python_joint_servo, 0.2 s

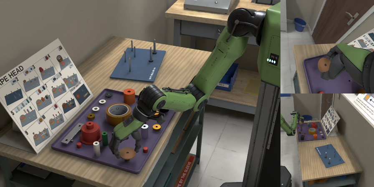R joints 19 17 104 -90 28, 556 -297 45, 0 0 -100, 88 -48 0, 51, tips 15 12 124, 24 79 125, 6 78 125, -10 42 57. Torso joints 687. Base. Camera 1233 432 918, -60 -59 -54, -69 72 -2
arm.servo_j([0.329, 0.305, 1.815, -1.572, 0.491])
arm.gripper.move(0.051)
arm.move_thumb(0.015, 0.012, 0.124)
arm.move_index(0.024, 0.079, 0.125)
arm.move_middle(0.006, 0.078, 0.125)
arm.move_ring(-0.010, 0.042, 0.057)
torso.move(0.687)
base.move(0.000, 0.000, 0.000)

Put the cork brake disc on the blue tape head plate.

arm.servo_j([0.390, 0.339, 1.858, -1.694, 0.535])
arm.gripper.move(0.036)
arm.move_thumb(0.016, 0.031, 0.122)
arm.move_index(0.023, 0.070, 0.124)
arm.move_middle(0.006, 0.068, 0.123)
arm.move_ring(-0.010, 0.043, 0.056)
